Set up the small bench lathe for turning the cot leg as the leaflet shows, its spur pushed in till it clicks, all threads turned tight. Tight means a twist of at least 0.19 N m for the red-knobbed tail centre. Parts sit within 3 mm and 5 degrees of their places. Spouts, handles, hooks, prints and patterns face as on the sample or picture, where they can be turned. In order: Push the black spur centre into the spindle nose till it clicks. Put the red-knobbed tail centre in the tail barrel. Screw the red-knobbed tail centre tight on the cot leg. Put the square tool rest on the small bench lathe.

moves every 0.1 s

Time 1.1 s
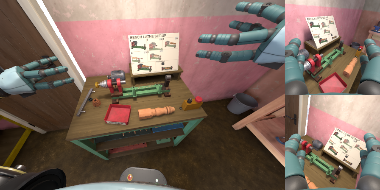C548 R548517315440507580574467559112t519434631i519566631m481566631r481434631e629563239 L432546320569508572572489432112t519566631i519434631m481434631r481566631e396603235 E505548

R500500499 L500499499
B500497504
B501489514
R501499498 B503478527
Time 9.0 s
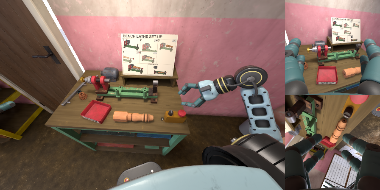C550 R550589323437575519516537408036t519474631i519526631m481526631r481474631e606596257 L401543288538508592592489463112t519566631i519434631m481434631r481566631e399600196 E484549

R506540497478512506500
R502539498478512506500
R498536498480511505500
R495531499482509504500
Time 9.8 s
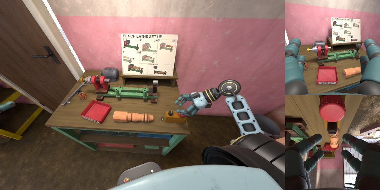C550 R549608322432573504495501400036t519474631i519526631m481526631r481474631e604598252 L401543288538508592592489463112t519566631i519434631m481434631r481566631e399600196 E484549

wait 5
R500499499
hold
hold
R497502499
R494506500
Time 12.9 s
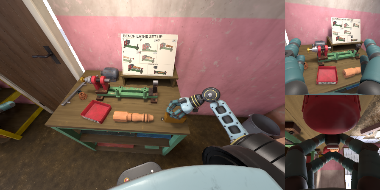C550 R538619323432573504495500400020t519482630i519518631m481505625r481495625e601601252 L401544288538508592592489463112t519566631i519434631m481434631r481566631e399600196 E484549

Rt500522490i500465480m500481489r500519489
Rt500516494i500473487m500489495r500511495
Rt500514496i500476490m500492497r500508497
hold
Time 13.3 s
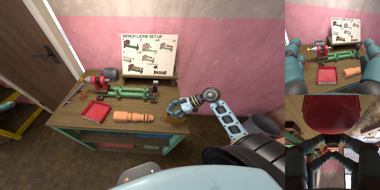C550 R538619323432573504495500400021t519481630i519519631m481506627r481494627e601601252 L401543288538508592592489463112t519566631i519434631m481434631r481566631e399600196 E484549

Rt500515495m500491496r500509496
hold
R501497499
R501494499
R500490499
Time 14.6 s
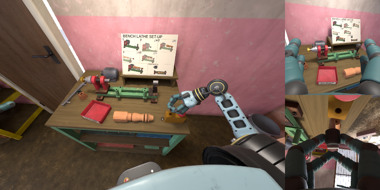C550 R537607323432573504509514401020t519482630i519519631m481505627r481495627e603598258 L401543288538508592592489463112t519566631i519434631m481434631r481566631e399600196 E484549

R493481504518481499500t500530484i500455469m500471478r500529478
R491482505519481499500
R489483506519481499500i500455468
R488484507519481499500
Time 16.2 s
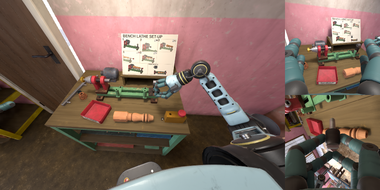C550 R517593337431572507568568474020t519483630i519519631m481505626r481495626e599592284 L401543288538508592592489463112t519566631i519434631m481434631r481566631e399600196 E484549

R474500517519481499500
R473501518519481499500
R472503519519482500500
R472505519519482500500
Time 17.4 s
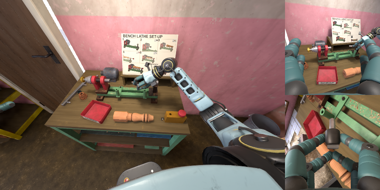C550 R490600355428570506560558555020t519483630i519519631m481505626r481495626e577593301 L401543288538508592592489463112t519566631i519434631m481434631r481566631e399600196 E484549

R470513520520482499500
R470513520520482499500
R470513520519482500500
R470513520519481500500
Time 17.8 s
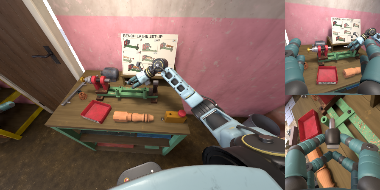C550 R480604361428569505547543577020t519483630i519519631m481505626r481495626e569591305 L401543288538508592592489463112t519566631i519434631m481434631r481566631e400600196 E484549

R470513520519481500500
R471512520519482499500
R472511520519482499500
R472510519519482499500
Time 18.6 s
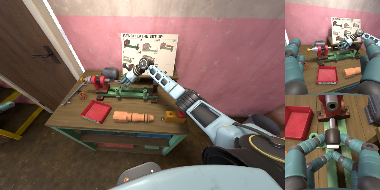C550 R463610374427568504512508599020t519483630i519519631m481505626r481495626e550584312 L401543288538508592592489463112t519566631i519434631m481434631r481566631e400600196 E484549

R490501506508493500500
R494500503505496500500
hold
R499499500
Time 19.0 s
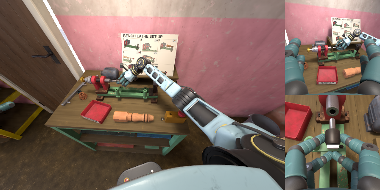C550 R459611375427568504505500600020t519483630i519519631m481505626r481495626e546581313 L401543288538508592592489463112t519566631i519434631m481434631r481566631e400600196 E484549

hold
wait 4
R502499499
R503499499t500529485i500455467
hold
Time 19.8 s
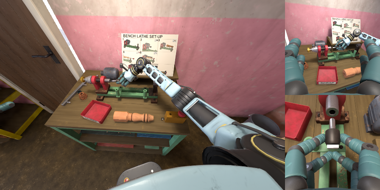C550 R459611376427568504505500600020t519483630i519519631m481505626r481495626e546581313 L401543288538508592592489463112t519566631i519434631m481434631r481566631e400600196 E484549

hold
hold
hold
R499499499
R497500499
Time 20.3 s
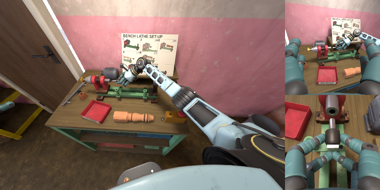C550 R459611376427568504505500600020t518482630i519518631m481505626r481495626e546581313 L401543288538508592592489463112t519566631i519434631m481434631r481566631e400600196 E484549

R494500499500501501500
R491500500501501502500
R490500500
R489499500
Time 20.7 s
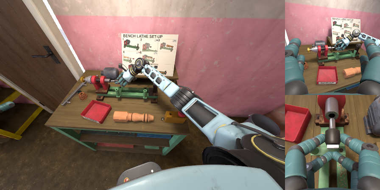C550 R456611376426567505506500600020t518482630i519518631m481505626r481495626e544581312 L401543288538508592592489463112t519566631i519434631m481434631r481566631e400600196 E484549

R489499500
R488499500
R487499500
R485499499
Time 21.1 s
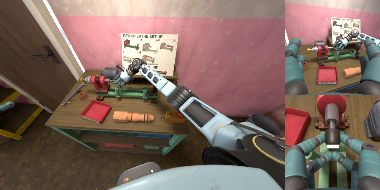C550 R452611376426567505506500600020t518482630i519518631m481505626r481495626e541579313 L401543288538508592592489463112t519566631i519434631m481434631r481566631e400600196 E484549

R485498499
R485499499500501500500
R486499499
R487499499
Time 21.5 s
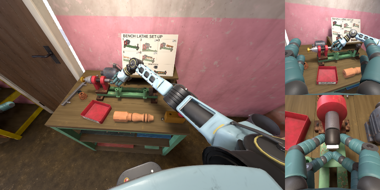C550 R448611376426567505507500600020t518482630i519518631m481505626r481495626e536577313 L402543288538508592592489463112t519566631i519434631m481434631r481566631e400600196 E484549

R486499498
R484499498
Rt501530484i500456470
hold
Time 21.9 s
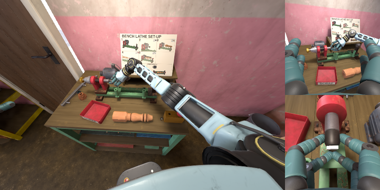C549 R447611378426567506508500600019t518482630i519518630m481505626r481495626e533575314 L402543290539508592592489462112t519566631i519434631m481434631r481566631e398600198 E484549

R490500498
R494500498
R499500499
R503500499
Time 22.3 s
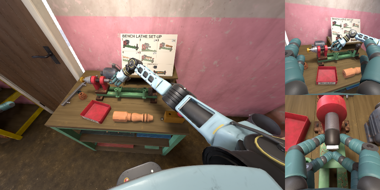C549 R448611378425566506508500600020t518482630i519518630m481505626r481495626e534576314 L402543290539508592592489462112t519566631i519434631m481434631r481566631e398600198 E484549

R504499499
R504499499
hold
hold
hold
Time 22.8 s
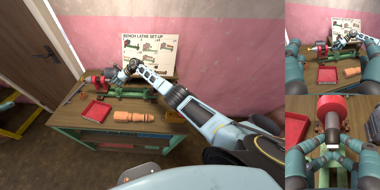C550 R449611376426567505507499600020t519482630i519518631m481505626r481495626e537577313 L401544288538508592592489463112t519566631i519434631m481434631r481566631e400600196 E484549

hold
hold
Rt500523489i500464480m500477485r500523485 L506503502499501502500t500494500i500506500m500506500r500494500
Rt500508497i500487495m500492496r500508496 L510508506499503504500t500488500i500512500m500512500r500488500
R505498499t500499500i500501500m500501500r500499500 L517517512498505508500t500488500i500512500m500512500r500488500
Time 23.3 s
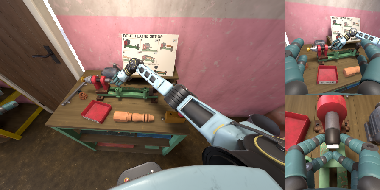C550 R449611376426567505507499600022t519481630i519519631m481506627r481494627e537577313 L403545289539510591592491462099t519557631i519442631m481442631r481558631e400600196 E484549

R508496499t500497500i500503500m500503500r500497500 L523525519497507512500t500489500i500511500m500511500r500489500
R513491499499500500500t500496500i500505500m500504500r500496500 L530534527496509517500t500489500i500511500m500511500r500489500
R518486498499501499500t500498500i500501500m500507501r500493501e514505500 L535540533495511520500t500489500i500511500m500511500r500489500
R526480496498503498500t500492500i500507500m500515502r500485502 L538544537494512522500t500490500i500511500m500511500r500489500
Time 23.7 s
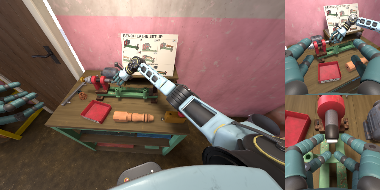C550 R452608376426567505507500600029t519477630i519523631m481511628r481489628e539578313 L411556298545521587588504453073t519544631i519454631m481454631r481546631e398598196 E484549

R533476493497506496500i500508500m500518503r500482503 L539545538494512523500t500496500i500506500m500506500r500494500
R543473489495510493500t500494501m500515503r500485503 L540545537494512524500t500485498i500523497m500523497r500477497
R550472485493513490500t500497501m500510502r500490502 L542544534495512524500t500496500i500505500m500505500r500495500
R558476479491516488500m500506501r500494501 L544542529495511524500t500485498i500523496m500523496r500477496
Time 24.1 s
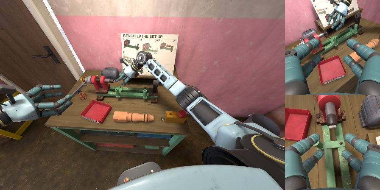C550 R465601373432573510518504598044t519470631i519530631m481528631r481472631e551581313 L424570310549537579578521441049t519534631i519468631m481468631r481532631e389590200 E484549

R563480475491517487500 L545541525495511524500t500506500i500492500m500492500r500508500
R566487470490518486500e548504493 L546540519495511524500t500507500
R567493466490518486500e547505490 L547539514495511525500i500487501m500487501
R567499463490518486500 L549537509495511525500
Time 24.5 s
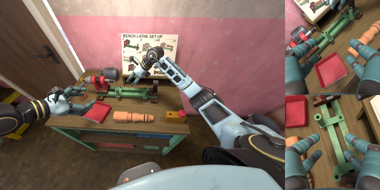C550 R485597365446583514538509592045t519469631i519531631m481530631r481470631e566582312 L438583316546554570563536431060t519539631i519463631m481463631r481538631e380581211 E484549

R566503461490518486500 L552535505495510525500
R566507459490517486500 L554533501495510525500
R565510458490517486500 L556532497495511525500
R564513458490516487500 L556532494495511524500
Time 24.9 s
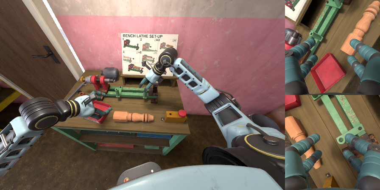C550 R505599353460591515556511582045t519469631i519531631m481530631r481470631e582582306 L454594317538569562544546423061t519539631i519461631m481461631r481539631e384587229 E484549

R563514458490516487500 L556532491495511524500
R563515457490516487500e545492470 L554532489495510524500
R563515457490517487500 L551533488495510524500
R563514457491517486500 L547534489495510525500
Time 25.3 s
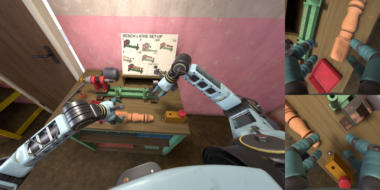C550 R525604340475596512571510570045t519469631i519531631m481530631r481470631e596580297 L470605314525580554523550416061t519539631i519461631m481461631r481539631e395592246 E484549

R563513458491517486500 L542535491495510524500
R562512459491516486500 L535533494495510522500
R561511461490516487500 L527531498496509519500
R555508464491515488500 L518525500497507515500
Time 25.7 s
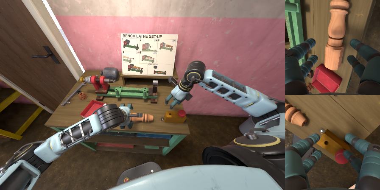C549 R546608329490599507583505555045t519469631i519531631m481530631r481470631e612569286 L482616314511587548502548413061t519539631i519461631m481461631r481539631e408594260 E484549

R547505469492513490500 L511519501498505511500
R535502476494510492500
R524501483496507494500 L501505500499501503500
R514500490
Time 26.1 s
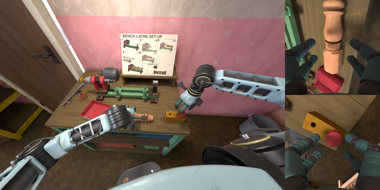C549 R557609322499600501589500546045t519469631i519531631m481530631r481470631e618545278 L483619315505588547495547412061t519539631i519461631m481461631r481539631e412594263 E484549

hold
hold
hold
hold
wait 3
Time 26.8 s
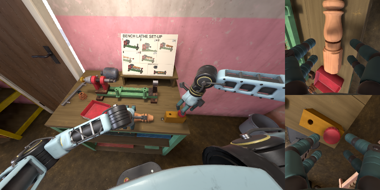C550 R557609321500600501589500545045t519469631i519531631m481530631r481470631e617540276 L482620313505588546496547412061t519539631i519461631m481461631r481539631e411594261 E484549

R498499498 L499499498
hold
hold
hold
hold
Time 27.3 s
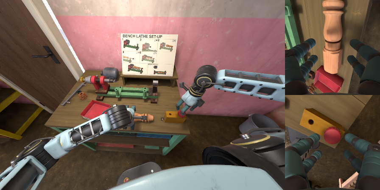C550 R556609321500600500589500546045t519469631i519531631m481530631r481470631e617541277 L482619313505588546496547412061t519539631i519461631m481461631r481539631e411594261 E484549

R499503499 L499504500
R499508499 L499510503
R499514500499500500500 L500519508
R499518500 L500526512
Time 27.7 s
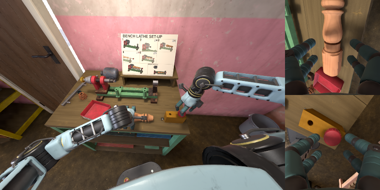C550 R556612321500600500589500546045t519469631i519531631m481530631r481470631e617542277 L482623315505589546496546412061t519539631i519461631m481461631r481539631e411594261 E484549

R499521500 L500530514
R499523500 L500531515
R499521499 L500528513
R499518498 L500523511
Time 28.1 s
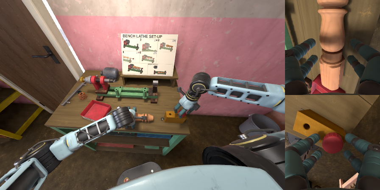C550 R556619321500600499589501546045t519469631i519531631m481530631r481470631e617549278 L482632319505589546496546411061t519539631i519461631m481461631r481539631e412596260 E484549

R500514498 L500517508
R499510498 L500512505
L500507503
hold
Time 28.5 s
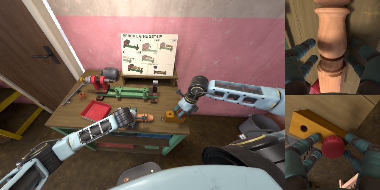C549 R557622322500600499589500545045t519469631i519531631m481530631r481470631e618551278 L484636323505589546495546412061t519539631i519461631m481461631r481539631e414597261 E484549

R500500499
Rt500507500i500494500m500494500r500506500 Lt500494500i500506500m500506500r500494500
Rt500513500i500488500m500488500r500512500 Lt500496500
Ri500488500 Lt500486498i500522496m500522496r500478496
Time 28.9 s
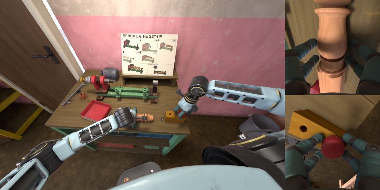C550 R556622321500600499589500546029t519478632i519524631m481523631r481477631e617552278 L482636322505588546496547412053t519535631i519466631m481466631r481534631e413597259 E484549

Rt500508497i500487497m500487497r500513497 Lt500495500i500505500m500505500r500495500
Rt500518492i500473488m500473488r500527488 Lt500499500
Rt500525487i500463479m500462479r500537479 Lt500486498i500521495m500518496r500481496
Rt500523489i500465480m500465480r500535480 Lt500473492i500540484m500537485r500462485
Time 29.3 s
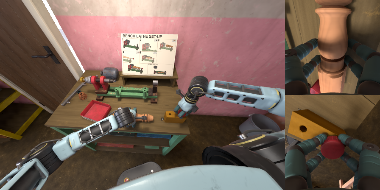C549 R558622322500600499589500545019t519483629i519518630m481518630r481482630e618552278 L484637323505588546495547412047t519532631i519468631m481471631r481529631e414597261 E484549

Ri500466481 Lt500466487i500549474m500546475r500454476
Rt499521490i500467481m500466481r500533481 Lt500469488i500547476m500544477r500457478
Rt499520491i500467482 Lt500472490i500544480m500541480r500460481
Ri500468482m500467482r500533482 Lt500473492i500542482m500539482r500462483
Lt500475492i500540483m500538483r500463484
Li500539484m500537484r500464485
Lt500476493m500536485r500465486
Ri500469483m500468483r500532483 Li500538485r500466486
Lm500535485
R499496499 L500497498
R499492499t499519492 L500493499
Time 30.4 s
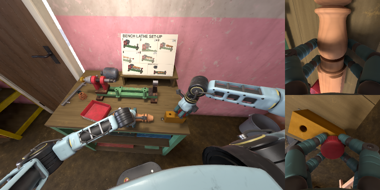C549 R557622322500600499589500545019t520483629i519518630m481518630r481482630e618552278 L484636323505588546495547412046t519531630i519469631m481471631r481528630e414597261 E484549

R499485499 L500484500500501500500
R499477498 L500475502498501500500
R499469499 L501464508496501501500e506485519
R499463498 L502455516494501501500e511479526
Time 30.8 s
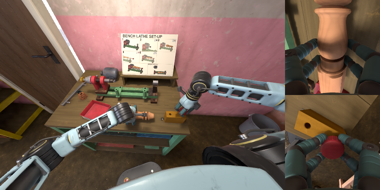C549 R557615322500600500589500545019t520483629i519518630m481518630r481482630e618548278 L484629324505590544494544411046t519531630i519469631m481471631r481528630e414595263 E484549

R500461499500500502500m501469483r501531483e499467493 L502450527494501501500
R500462500501499504500i501469484m501469483r501531483 L502448536494501501500
R500466501501499508500t498518492i501470484m501469483r501531483 L501449544
R501470502502498513500 L500451549497500500500
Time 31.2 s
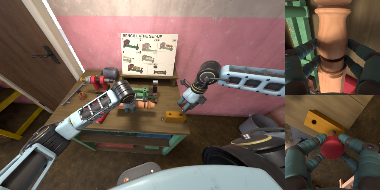C549 R557604322495600500589504546019t519483629i519518630m481518630r481482630e618537275 L485614336505592538493539408046t519531630i519469631m481471631r481528630e420587273 E484549

R503477505503498519500 L498453552
R504483509504498523500t499519492i501469483m501468482r501532483 L496456554501500499500
R504489514505498525500 L495462554504500499500
R504494518506497526500 L494469554506500498500
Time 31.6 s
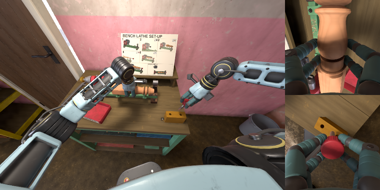C549 R558599325472596503584523548019t519483630i519518630m481518630r481482630e618528265 L484601353506592538493538408046t519531630i519469631m481471631r481528630e427576281 E484549

R503498522506497526500 L493482550508500498500
R502502524506497526500 L494493545508500498500
R501505527506497525500 L495506537507500499500
R500507529506497525500 L498514530
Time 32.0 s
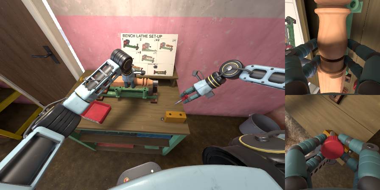C549 R560601333446584507573543553019t519483630i519518630m481518630r481482630e623533262 L486601366508590544494544410046t519531630i519469631m481471631r481528630e435572283 E484549

R498508531505497525500 L499519524504499500500
R497509532505497525500 L499520520
R495510533506497525500 L499517515
R494510534506497525500i501470484m501469483r501531483 L498513510
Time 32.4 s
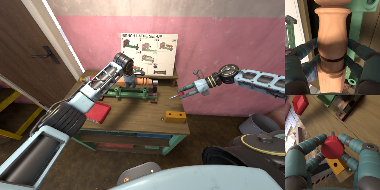C549 R559604343425566508557558558019t519483630i519518630m481518630r481482630e623543268 L486607373507589546495546411046t519531630i519469631m481471631r481528630e440572284 E484549

R493511534506497525500 L499507505
R492510534506497525500
R492509535506498526500
R491509535506498526500t499518493i501469484m501468483r501531483
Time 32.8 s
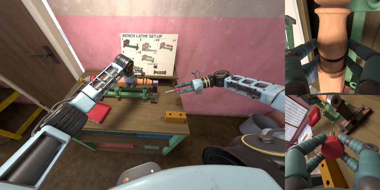C549 R557607354410542508538568563019t519483630i519518630m481518630r481482630e621554277 L486608374507588546495546412046t519531630i519469631m481471631r481528630e441572284 E484549

R491508534506498526500
R491507533506497525500
R491506531506497524500i501470484m501469483r501531483 Lt500477494m500535486
R492505528505497523500
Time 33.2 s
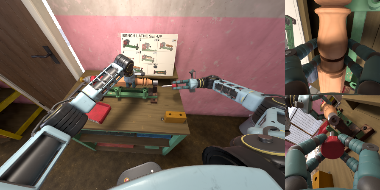C549 R554609365402516507517571568019t519483630i519518630m481518630r481482630e613569288 L486608374507588546495547412046t519531630i519469631m481471631r481528630e441572284 E484549

R493504521504498519500t499518493i501471485m501469484r501530484
R494502514503499514500i501471485m501470484r501530484
R496500507
R498500502501500504500
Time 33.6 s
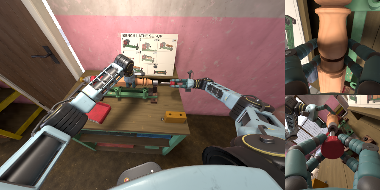C549 R553609370400501506505571571019t519483630i519518630m481518630r481482630e603578296 L486608374507588546495547412046t519531630i519469631m481471631r481528630e441572283 E484549

Rt499517493i501471485m501470484r501530484
Ri501472485m501470484r501529484
Ri501472485m501470484r501529484
R499498498i501472485m501470484r501529484
Ri501471485m501470484r501530484
Ri501471485m501470484r501530484
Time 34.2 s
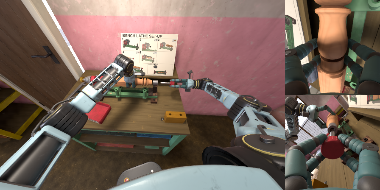C549 R553610370400500506504571571019t519483630i519518630m481518630r481482630e602579296 L486608374507588546495547412046t519531630i519469631m481471631r481528630e441572284 E484549

Ri501471485m501470484r501530484
Ri501471485m501470484r501530484
Ri501472485m501470484r501530484
R499498497i501472485m501470484r501530484
Ri501472485m501470484r501530484
Ri501472486m501470484r501530485
R499498498i501471485m501470484r501530484
Ri501471485m501470484r501530484
Ri502472485m501470484r501530484 L499498498
Ri502472485m501470484r502530484
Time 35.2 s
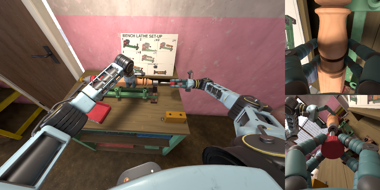C549 R553609370400500506504571571019t519483630i519518630m481518630r481482630e602579296 L486608374507588546495547412046t519531630i519469631m481471631r481528630e441572284 E484549

R498498498t499516494i502472485m502470484r502530484
R496498498i502472485m502470484r502530484 L497498498
R494499499i502472485m502470484r502530484 L495498498
R490499500i502472486m502470484r502530485 L492499498
R487499500i502472486m502470484r502530485 L491499498
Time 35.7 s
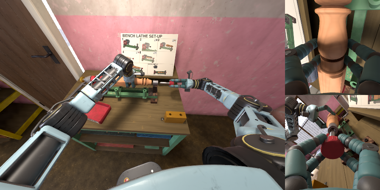C549 R552610370400500506504571571019t519483630i519518630m481518630r481482630e602579296 L485608374507588546495547412046t519531630i519469631m481471631r481528630e440572284 E484549

R485498500i502472486m502470484r502529485 L490499498
R484498499500500499500i502472486m502470484r502529484 L490499498
R483498499i502472486m502471484r502529484 L490499498
R482498499i502472486m502471484r502529484 L491499499
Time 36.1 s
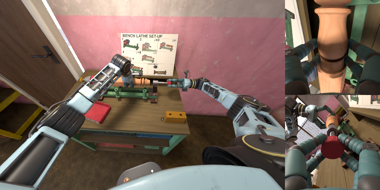C549 R547610371400501506504571571019t519483630i519518630m481518630r481482630e602579296 L482608374507588546495547412046t519531630i519469631m481471631r481528630e438572283 E484549

R480498500i502472486m502471484r502529485 L493498499
R480498499i502472486m502471484r502529484
R480499499i502472486m502470484r502530484 L496498498
R481499499i502472486m502470484r502530484
